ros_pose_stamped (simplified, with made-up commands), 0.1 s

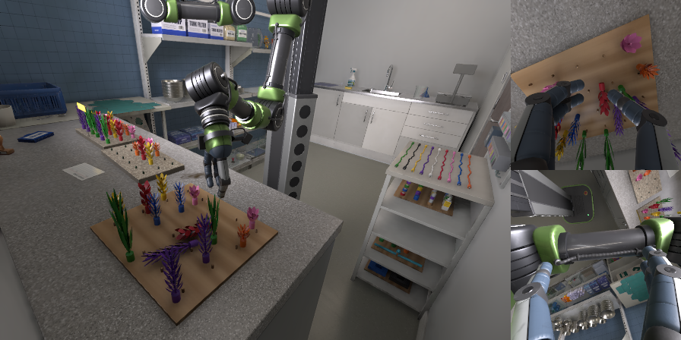R 258 -222 1550, 0 0 -100, 100 0 0, 126, tips 0 -75 146, 12 74 147, -12 74 147. L 418 539 1027, 0 -1 -100, -1 100 -1, 34, tips 0 26 145, 12 -25 147, -12 -25 147. Base. Camera 558 1020 1324, -40 -80 -45, -91 41 6
right_pose: {position: {x: 0.2580, y: -0.2216, z: 1.5500}, orientation: {x: -0.707, y: -0.707, z: 0.001, w: 0.001}}
right_gripper: {position: 0.1261}
right_thumb: {thumb_x: 0.0000, thumb_y: -0.0748, thumb_z: 0.1456}
right_index: {index_x: 0.0115, index_y: 0.0736, index_z: 0.1467}
right_middle: {middle_x: -0.0115, middle_y: 0.0736, middle_z: 0.1467}
left_pose: {position: {x: 0.4180, y: 0.5386, z: 1.0267}, orientation: {x: -0.004, y: 1.000, z: -0.003, w: 0.000}}
left_gripper: {position: 0.0336}
left_thumb: {thumb_x: 0.0000, thumb_y: 0.0260, thumb_z: 0.1453}
left_index: {index_x: 0.0115, index_y: -0.0248, index_z: 0.1468}
left_middle: {middle_x: -0.0115, middle_y: -0.0247, middle_z: 0.1466}
base: {forward: 0.0000, left: 0.0000, turn_left: 0.000}

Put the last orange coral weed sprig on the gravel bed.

right_pose: {position: {x: 0.2578, y: -0.2214, z: 1.5500}, orientation: {x: -0.707, y: -0.707, z: 0.001, w: 0.000}}
left_pose: {position: {x: 0.3999, y: 0.6067, z: 1.0238}, orientation: {x: -0.039, y: 0.999, z: 0.000, w: -0.002}}
left_gripper: {position: 0.0334}
left_index: {index_x: 0.0115, index_y: -0.0245, index_z: 0.1471}
left_middle: {middle_x: -0.0115, middle_y: -0.0244, middle_z: 0.1468}
